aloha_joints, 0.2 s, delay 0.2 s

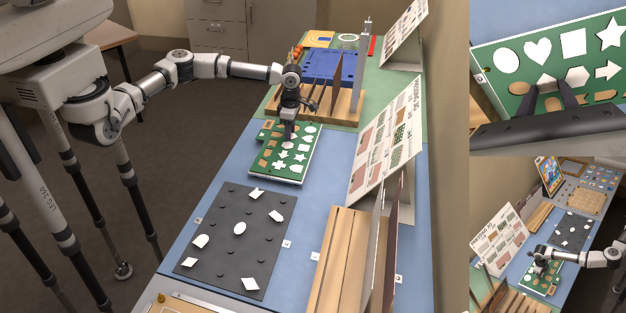R joints -86 92 98 77 86 83 9, 644 452 39, 0 -1 -100, 1 -100 1, 42. Torso joints 647. Base. Camera 896 -564 786, -33 70 -63, 93 37 -8
[-1.505, 1.599, 1.712, 1.336, 1.503, 1.440, 0.166, 0.38, 0.647, 0.000, 0.000, 0.000]

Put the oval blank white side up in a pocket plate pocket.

[-1.534, 1.648, 1.688, 1.469, 1.476, 1.462, -0.049, 0.38, 0.647, 0.000, 0.000, 0.000]
